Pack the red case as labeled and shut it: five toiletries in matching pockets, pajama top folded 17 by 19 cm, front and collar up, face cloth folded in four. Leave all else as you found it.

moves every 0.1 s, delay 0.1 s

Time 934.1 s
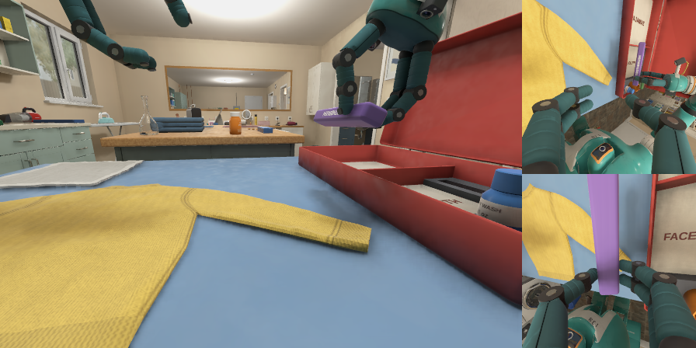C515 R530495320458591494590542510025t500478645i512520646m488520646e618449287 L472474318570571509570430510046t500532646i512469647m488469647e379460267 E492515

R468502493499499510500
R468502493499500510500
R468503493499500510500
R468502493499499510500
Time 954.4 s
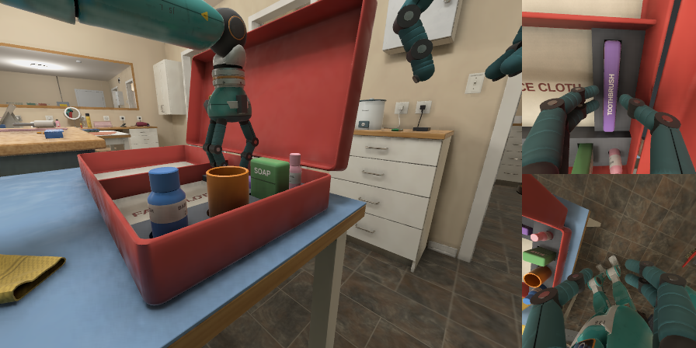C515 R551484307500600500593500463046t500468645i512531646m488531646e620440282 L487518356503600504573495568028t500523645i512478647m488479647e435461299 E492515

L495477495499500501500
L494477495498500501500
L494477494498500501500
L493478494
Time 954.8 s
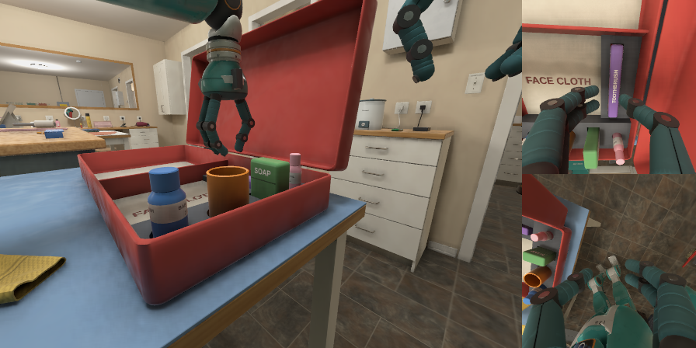C515 R551484307500600500593500463046t500468645i512531646m488531646e620440282 L485508354503600502573497568027t500522645i512478647m488479647e433455298 E492515

L493478494499500502500
L494482495
L497486496499500501500
L498491498
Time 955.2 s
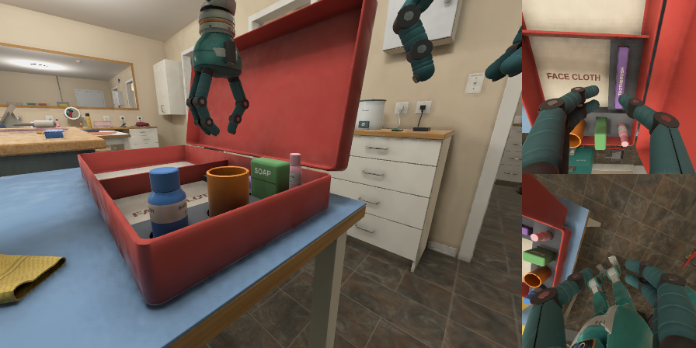C515 R551484307500600500593500463046t500468645i512531646m488531646e620440282 L482499351500600501573499568027t500522645i512478647m488479647e431451297 E492515

L498494499
hold
hold
hold
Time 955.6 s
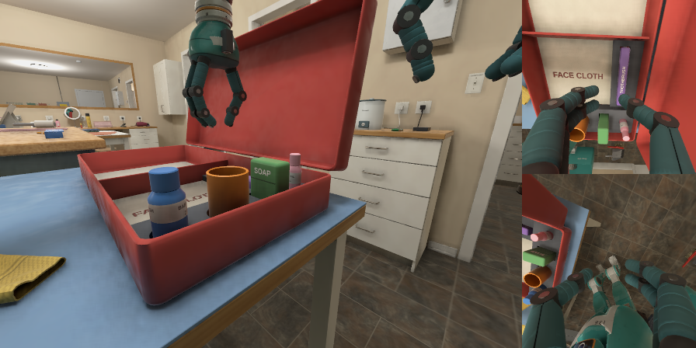C515 R551484307500600500593500463046t500468645i512531646m488531646e620440282 L482497351500600500573499568027t500522645i512478647m488479647e431450297 E492515

B500501501
L500500500 B498504505
B497508511
B495513516
B493518521
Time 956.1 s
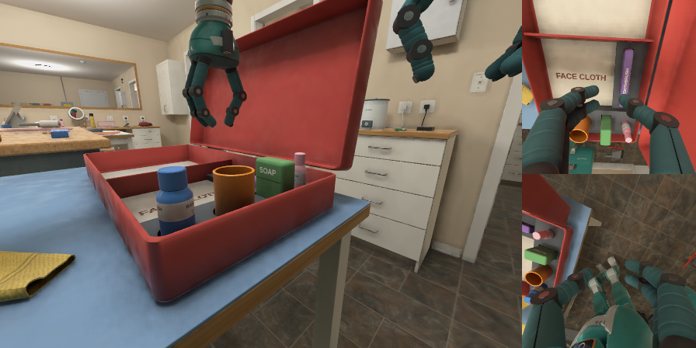C515 R551485307500600500593500463046t500468645i512531646m488531646e618440282 L482497351500600500573500568027t500522645i512478647m488479647e429450296 E492515

B491521527
B490524532
B488528535
B487531538
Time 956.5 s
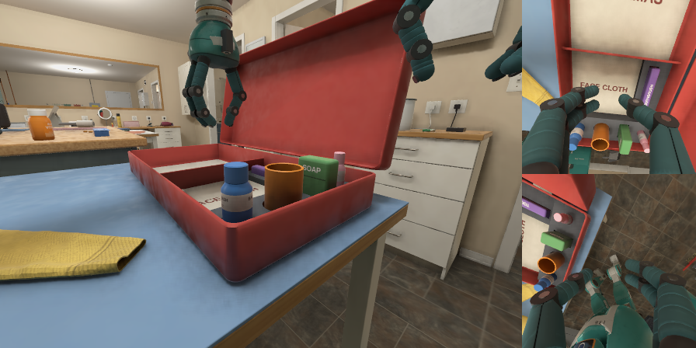C515 R551485307500600500593500463046t500468645i512531646m488531646e617440282 L482497351500600500573500568027t500522645i512478647m488479647e428450295 E492515

B486533541
B485534544
B485536546
B484537547
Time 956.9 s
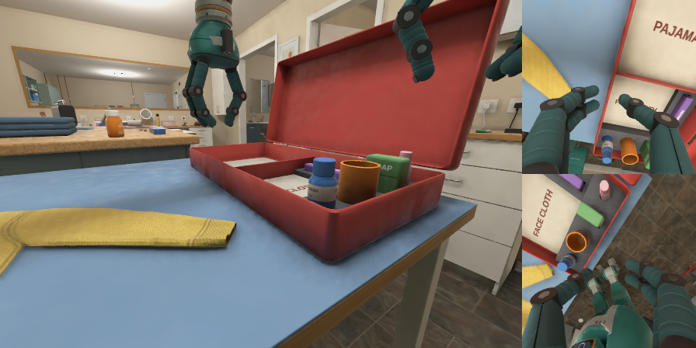C515 R551484307500600500593500463046t500468645i512531646m488531646e620440282 L482497351500600500573499568027t500522645i512478647m488479647e431450297 E492515

B484537547
B484537547
B484536546
B485534545
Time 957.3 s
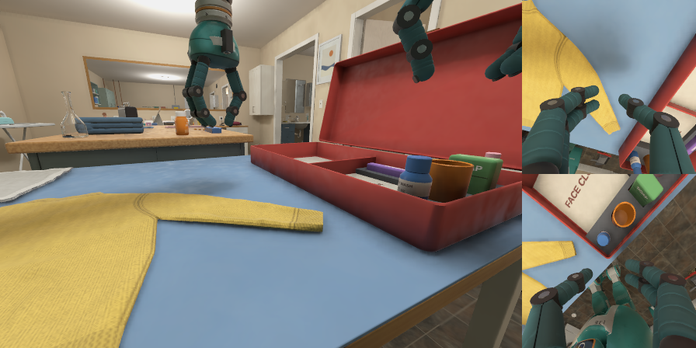C515 R551484307500600500593500463046t500468645i512531646m488531646e616440283 L482497351500600500573499568027t500522645i512478647m488479647e427450294 E492515

B486533542
B487531539
B488528536
B490525532
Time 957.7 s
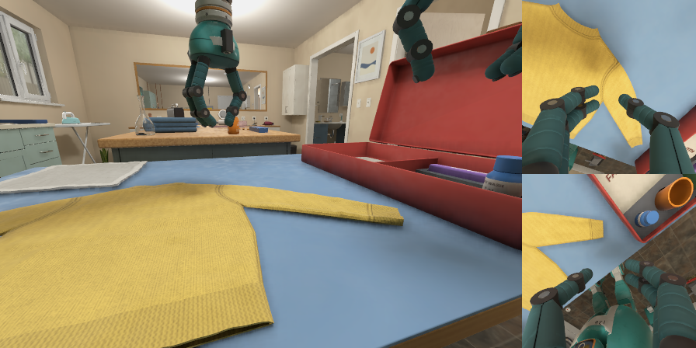C515 R551484307500600500593500463046t500468645i512531646m488531646e620440282 L482497351501600500573499568027t500522645i512478647m488479647e431450297 E492515

B491521527
B493517522
B495514517
B496510512
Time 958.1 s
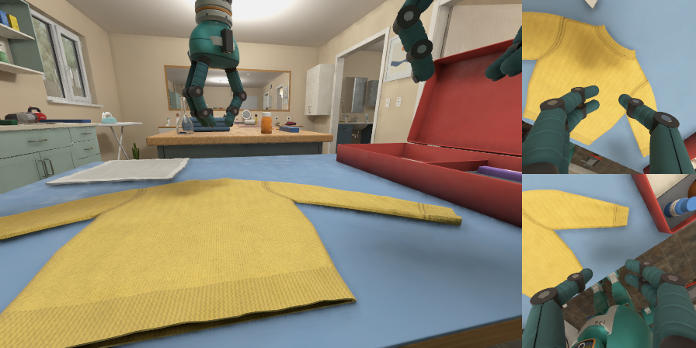C515 R551484307500600500593500463046t500468645i512531646m488531646e620440282 L482497351501600500573499568027t500522645i512478647m488479647e431450297 E492515

B498505506
hold
hold
hold
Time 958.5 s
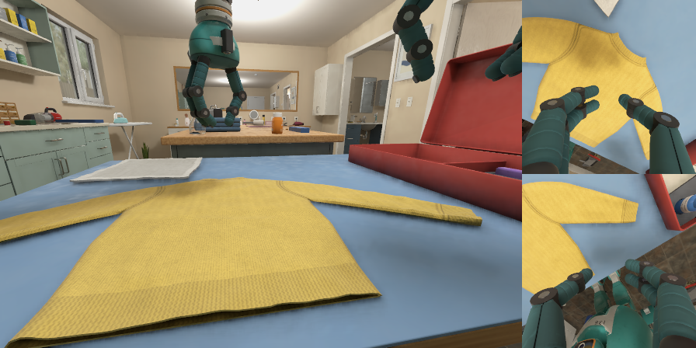C515 R551484307500600500593500463046t500468645i512531646m488531646e620440282 L482497351500600500573499568027t500522645i512478647m488479647e431450297 E492515

hold
hold
hold
hold
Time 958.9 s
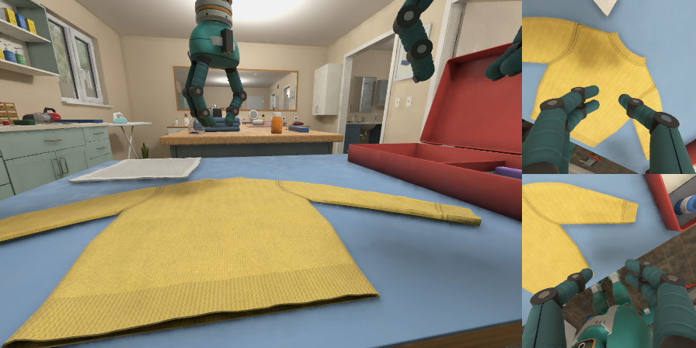C515 R551484307500600500593500463046t500468645i512531646m488531646e620440282 L482497351500600500573500568027t500522645i512478647m488479647e431450297 E492515

E506507
E520523
E533537
E533537
hold
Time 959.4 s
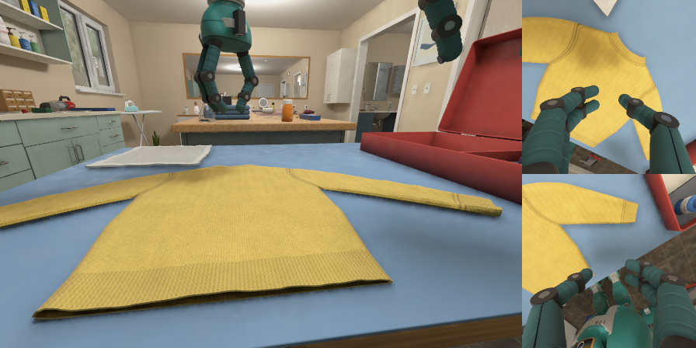C520 R557482303500600500589500455046t500468645i512531646m488531646e624438272 L493495352500600500579500561027t500522645i512478647m488479647e437448303 E497521

hold
hold
hold
hold
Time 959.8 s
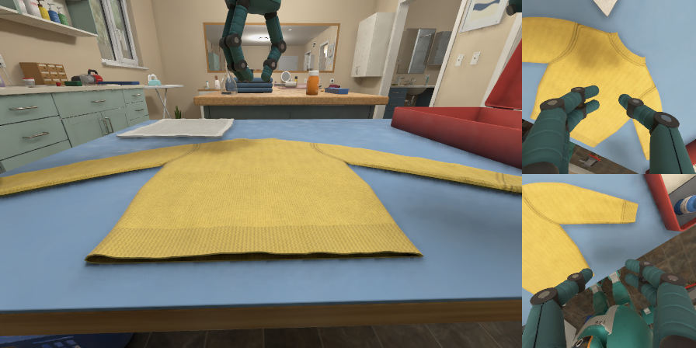C524 R561481300500600500587500450046t500468645i512531646m488531646e626436265 L499494353500600500582500557027t500522645i512478647m488479647e441447306 E500524

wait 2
L497501500t500509500i500492500m500491500
L494503499500501500500t500512500i500489500m500488500
L488505499500502500500
L482508498500503500500
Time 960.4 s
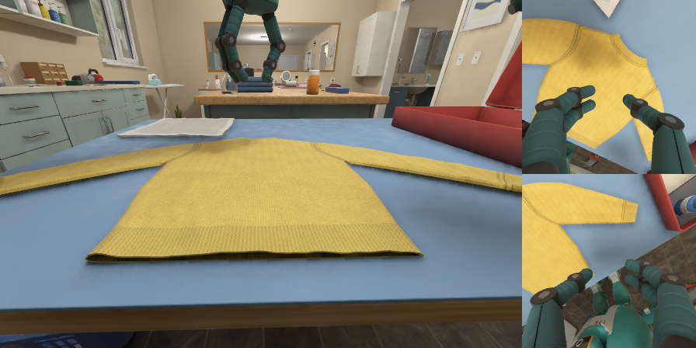C524 R561481300500600500587500450046t500468645i512531646m488531646e626436265 L498494352500600500583499556043t500531645i512471647m488471647e440447306 E500524

L475510497500503500500
L470512496500504500500
L468513497499505500500
L468514497499505500500
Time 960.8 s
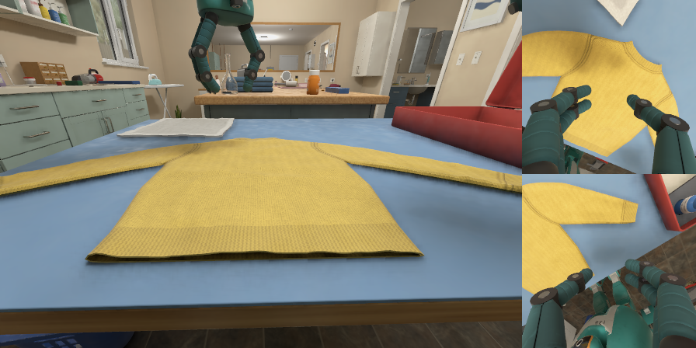C524 R561481300500600500587500450046t500468645i512531646m488531646e626436265 L486499351500600501586499552050t500534645i512467647m488467647e429449306 E500524

L468514496500504500500
L468513496500504500500
L468513497500505500500
L468514497499505500500
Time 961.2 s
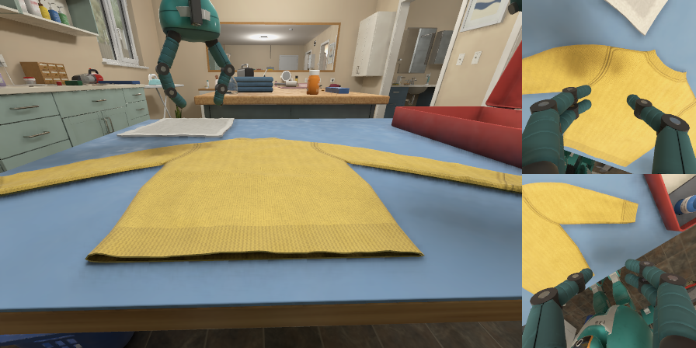C524 R561481300500600500587500450046t500468645i512531646m488531646e626436265 L470506350500600501589499545050t500534645i512467647m488467647e413453302 E500524

L468513497499504500500
L468513496500504500500
L468513496500505501500
L469513496500505501500
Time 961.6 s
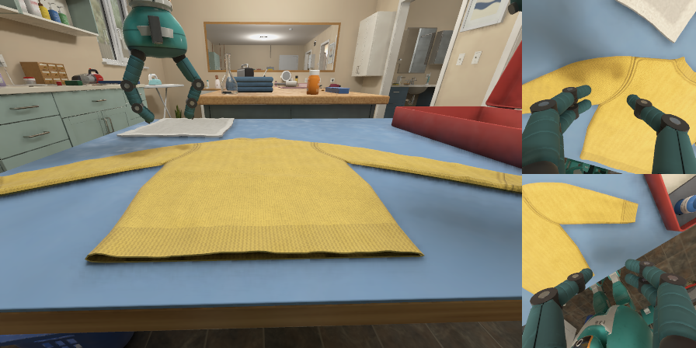C524 R561481300500600500587500450046t500468645i512531646m488531646e626436265 L456511348500600500592500539050t500534645i512467647m488467647e402456297 E500524

L473512497500504500500
L479509498
L486505499500502500500
L492503499
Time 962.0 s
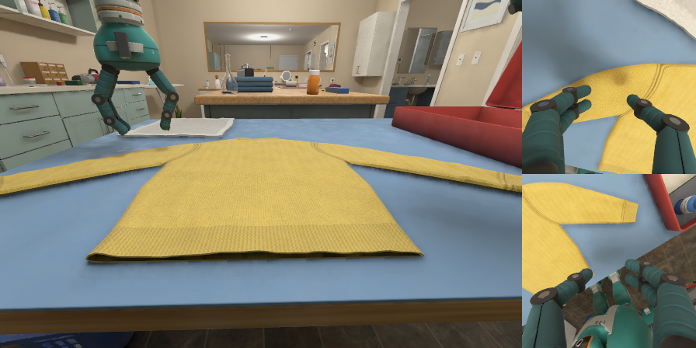C524 R561481300500600500587500450046t500468645i512531646m488531646e626436265 L447515347500600500594500534050t500534645i512467647m488467647e395457293 E500524

L497502500
hold
L500500500
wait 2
L500501500
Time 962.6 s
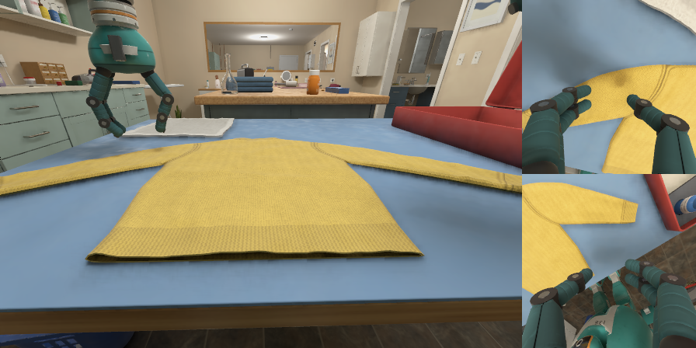C524 R561481300500600500587500450046t500468645i512531646m488531646e626436265 L446516347500600500594500534050t500534645i512467647m488467647e395457292 E500524

L500502500
L500504500
L500506500
L500509500
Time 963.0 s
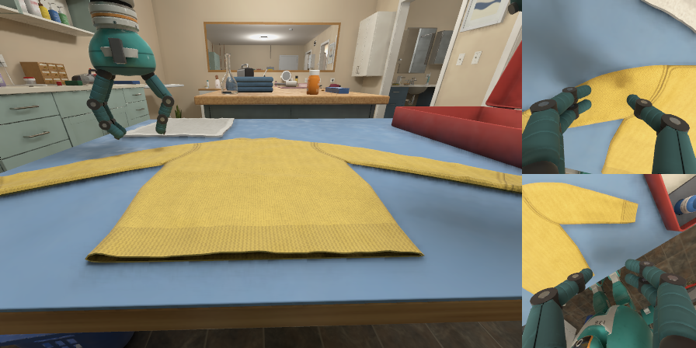C524 R561481300500600500587500450046t500468645i512531646m488531646e626436265 L446517347500600500594500534050t500534645i512467647m488467647e395458292 E500524

L501510500
L501511500499500500500
L500511500
L500511500
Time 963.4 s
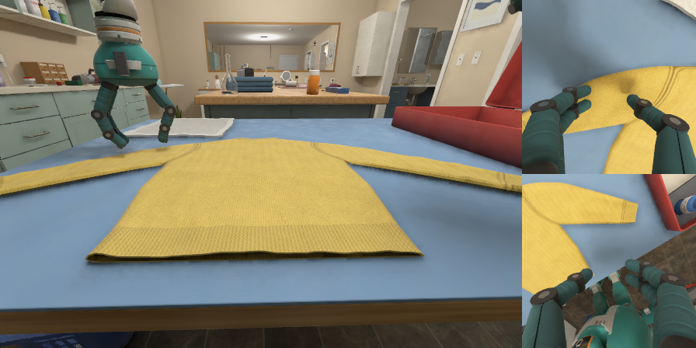C524 R561481300500600500587500450046t500468645i512531646m488531646e626436265 L446522347500600499594500534050t500534645i512467647m488467647e395460293 E500524

L500511500
L500510500
L500507500
L500504500
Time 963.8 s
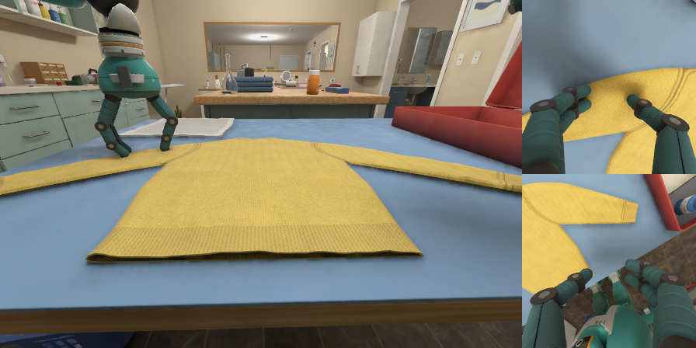C524 R561481300500600500587500450046t500468645i512531646m488531646e626436265 L446526347500600499594500534050t500534645i512467647m488467647e395462293 E500524

L500504500
hold
Lt500500501
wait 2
L501503500t500495500i500505500m500505500e501498501
L502502501e503497502
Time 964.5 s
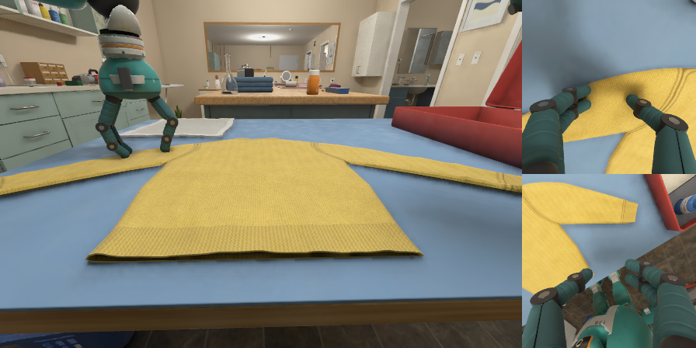C524 R561481300500600500587500450046t500468645i512531646m488531646e626436265 L446526347500600500594500534049t500533645i512467647m488466646e395462293 E500524

L503502501t500495500i500505500
L502502501t500495500i500505500m500505500
L502502500t500495500i500505500m500505500
L503502500i500505500
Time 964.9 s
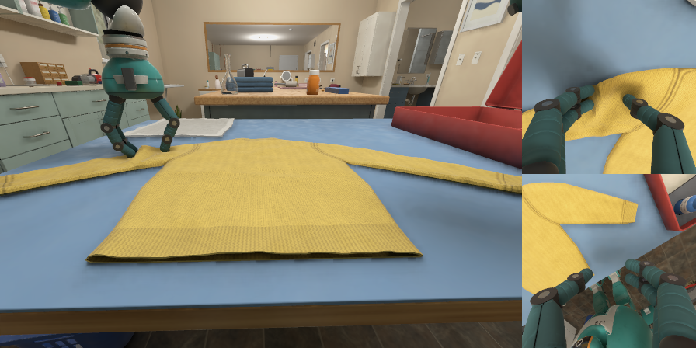C524 R561481300500600500587500450046t500468645i512531646m488531646e626436265 L448526348500600500594500534038t500528645i512472647m488472646e396461294 E500524

L503502501t500495500i500505500m500504500
L503502501t500496500i500505500m500504500
L503502501t500496500i500505500m500504500
L502502501t500496500i500505500m500504500
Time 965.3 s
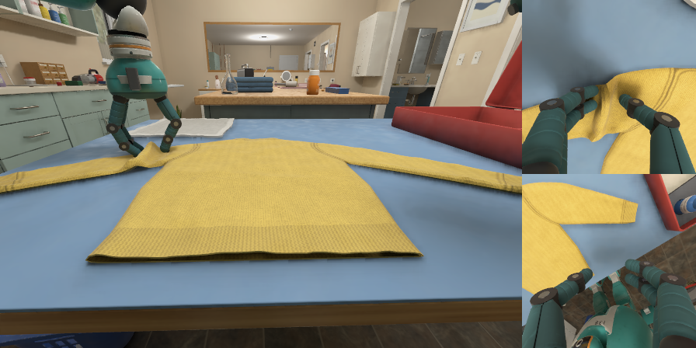C524 R561481300500600500587500450046t500468645i512531646m488531646e626436265 L449526348500600500594500534028t500522645i512478647m488476646e397462294 E500524

L502502501t500496501i500505500m500504501
L503502501i500505500m500504501
L503502501t500496500i500505500m500504500
L503503501t500495500i500505500m500505500
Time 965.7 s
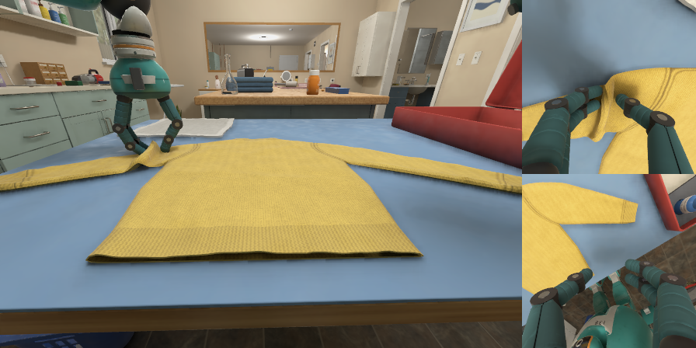C524 R561481300500600500587500450046t500468645i512531646m488531646e626436265 L450526349500600500594500534017t500517645i512484647m488481647e399462295 E500524

L503503501i500505500m500505500
L503502501t500496500i500505500m500505500
L502502501t500496500i500505500m500505500
L502502501t500496501i500505500m500505500
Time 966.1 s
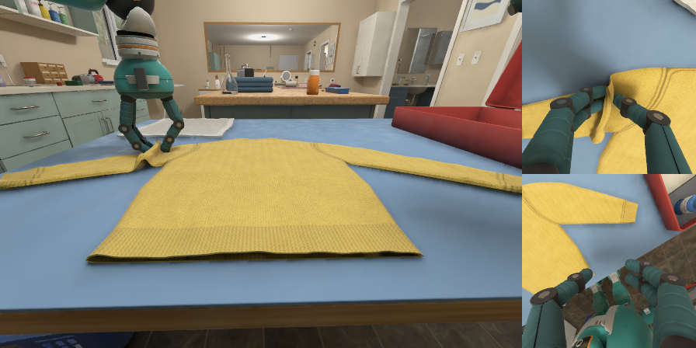C524 R561481300500600500587500450046t500468645i512531646m488531646e626436265 L452526349500600500594500534007t500512645i512489647m488486646e400462296 E500524

L502502500t500496501i500505500m500504500
Lt500496500i500505500m500505500
Lt500495500i500506500m500505500
Lt500499500i500507499m500505500
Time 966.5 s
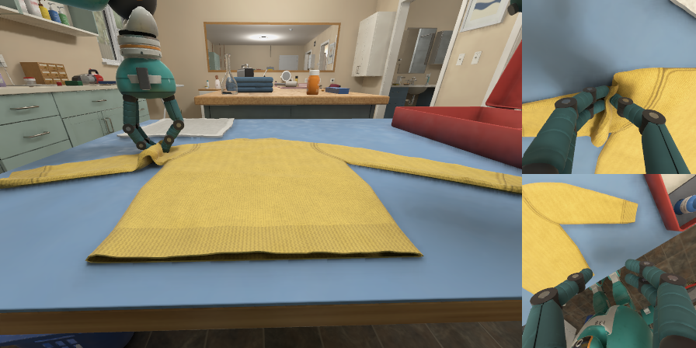C524 R561481300500600500587500450046t500468645i512531646m488531646e626436265 L452526349500600500594500534001t500509646i512493648m488490647e400462296 E500524

Li500507499m500506500
Li500503498m500507499
Lm500507499
Lm500508499
Lt500491496i500510497m500507497
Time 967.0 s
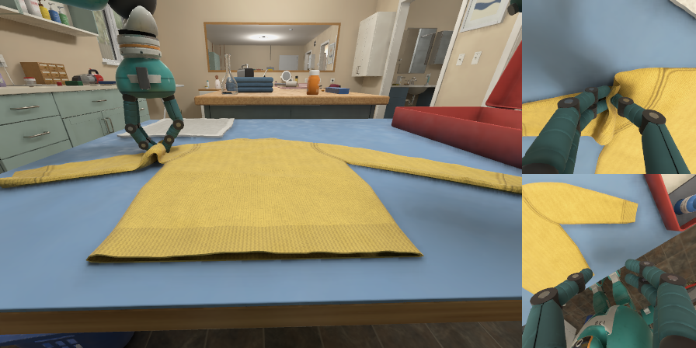C524 R561481300500600500587500450046t500468645i512531646m488531646e626436265 L452526349500600500594500534000t500510646i512493647m488494648e400462296 E500524

Lt500483491i500516493m500513493
L500504500t500477487i500520490m500517490
hold
hold
hold
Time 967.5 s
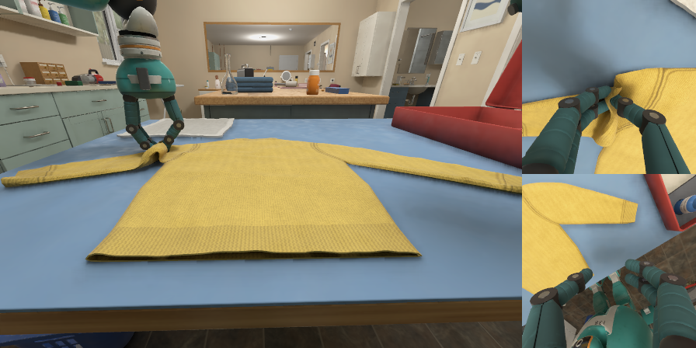C524 R561481300500600500587500450046t500468645i512531646m488531646e626436265 L452526349500600500594500534000t500509645i512495647m488495647e400462296 E500524

L500501500
L500500500
L500496500500501500500
L501492500500502500500
L502487500500502500500
L503485500500502500500
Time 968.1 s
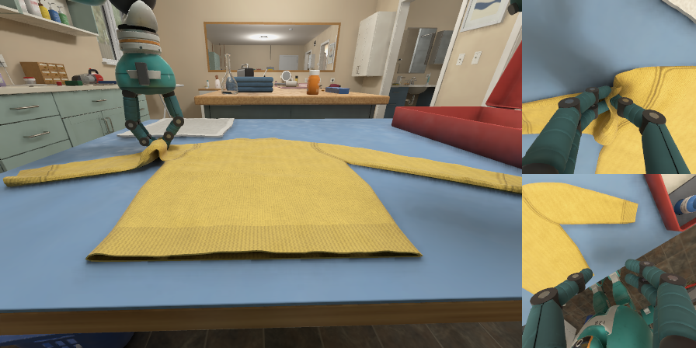C524 R561481300500600500587500450046t500468645i512531646m488531646e626436265 L453523349500600500595500532000t500509645i512495647m488495647e400460296 E500524

L504484500500502500500
L505484500500503500500
L507485500500503500500
L508485500500502500500
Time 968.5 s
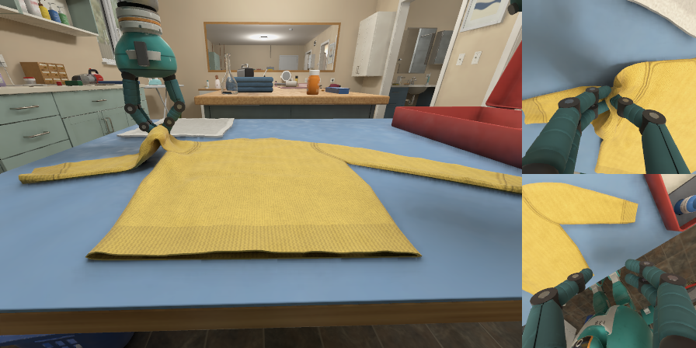C524 R561481300500600500587500450046t500468645i512531646m488531646e626436265 L455516349500600500596500528000t500509645i512495647m488495647e402458297 E500524

L508486501500502500500
L509487501500503500500
L511488500500503500500
L511488500500503500500
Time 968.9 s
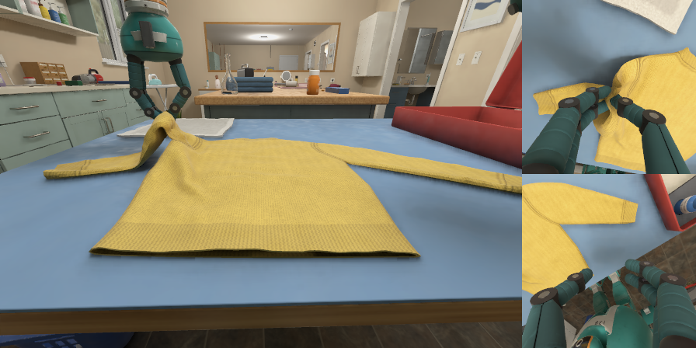C524 R561481300500600500587500450046t500468645i512531646m488531646e626436265 L459510349500600500597500524000t500509645i512495647m488495647e405455298 E500524

L511489500
L513490500500502500500
L514491500500503500500
L514491501500503500500
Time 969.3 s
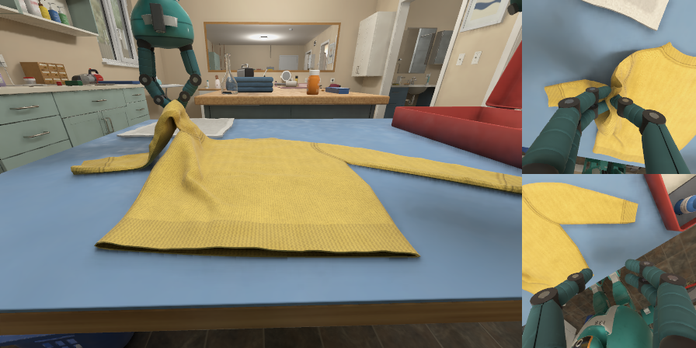C524 R561481300500600500587500450046t500468645i512531646m488531646e626436265 L464506349500600500598500521000t500509645i512495647m488495647e408453300 E500524

L514492501500502500500
L514493500500502500500
L515495500500503500500
L515495500500503500500
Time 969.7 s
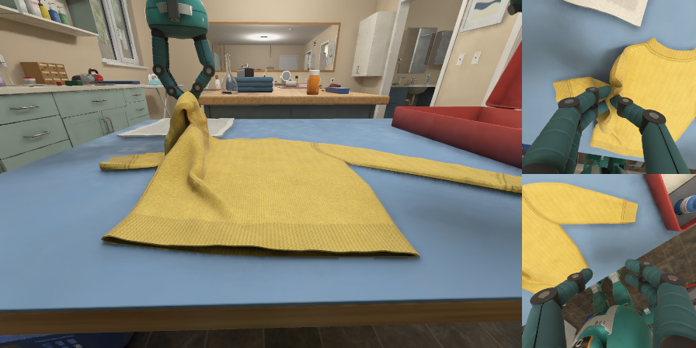C524 R561481300500600500587500450046t500468645i512531646m488531646e626436265 L471503349500600500599500517000t500509645i512495647m488495647e413452302 E500524

L516496500500502500500
L516497501500502500500
L516498501500503500500
L516499500500503500500
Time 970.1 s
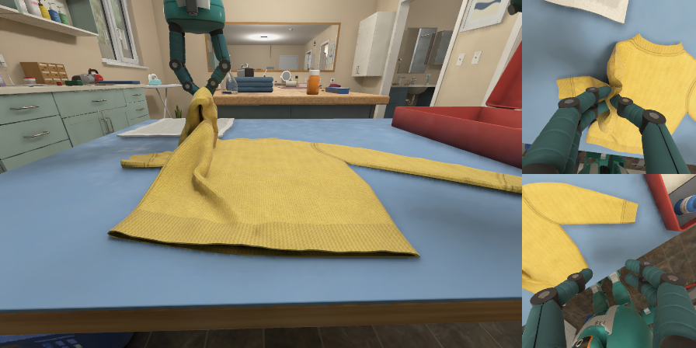C524 R561481300500600500587500450046t500468645i512531646m488531646e626436265 L477501349500600500599500513000t500509645i512495647m488495647e419452304 E500524

L514500500500502500500
L510500500
L507500500500501500500
L504500500
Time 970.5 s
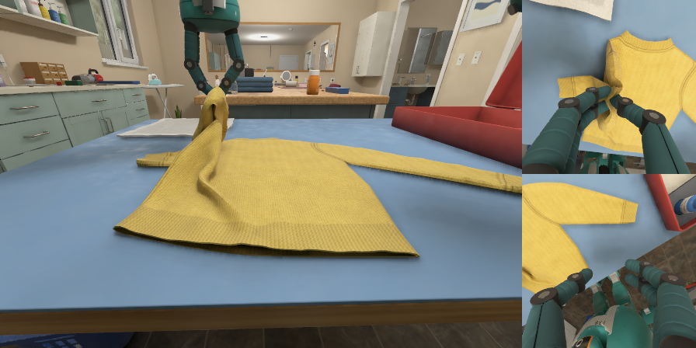C524 R561481300500600500587500450046t500468645i512531646m488531646e626436265 L482501349500600500599500511000t500509645i512495647m488495647e423452305 E500524

L502500500
hold
hold
R497501500500499500500t500503500i500497500m500497500
R493502500i500498500m500498500
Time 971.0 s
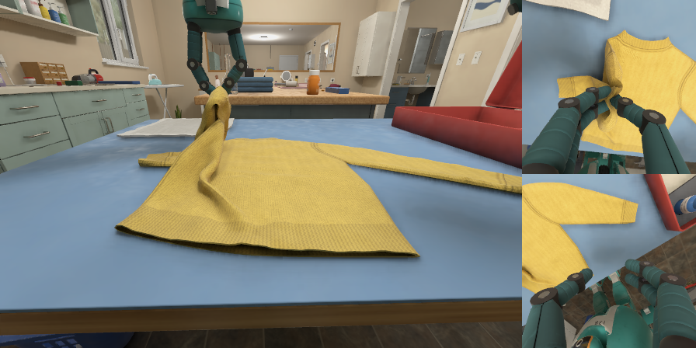C524 R561481300500600500587500450046t500468645i512531646m488531646e626436265 L483501349500600500599500511000t500509645i512495647m488495647e424452305 E500524

R487504500500497500500i500497500m500497500
R481506500500495500500t500503500i500497500m500497500
R474509500500493500500t500508499i500493499m500494499
R468510500500492500500t500500501i500500501m500500501
